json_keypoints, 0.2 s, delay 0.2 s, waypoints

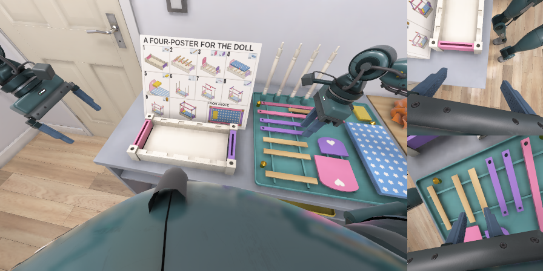R 371 -375 116, 1 16 -99, 90 -44 -6, 35. L 456 274 161, -10 -43 -90, -89 44 -11, 107. Base. Head -9 52. Camera 103 -12 492, 61 -10 -79, -16 -99 0
{"right": {"points": [369.1, -394.1, 234.2, 346.2, -363.4, 117.3, 395.2, -387.4, 114.1]}, "left": {"points": [467.7, 325.7, 269.3, 399.2, 302.2, 154.3, 513.1, 246.7, 168.4]}, "base": [0.0, 0.0, 0.000], "head": [-0.157, 0.911]}

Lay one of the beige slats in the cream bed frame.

{"right": {"points": [354.8, -349.9, 180.5, 330.3, -332.4, 61.2, 381.0, -352.9, 60.3]}, "left": {"points": [485.2, 366.3, 272.1, 413.1, 313.7, 169.7, 538.2, 289.8, 173.1]}, "base": [0.0, 0.1, 0.000]}
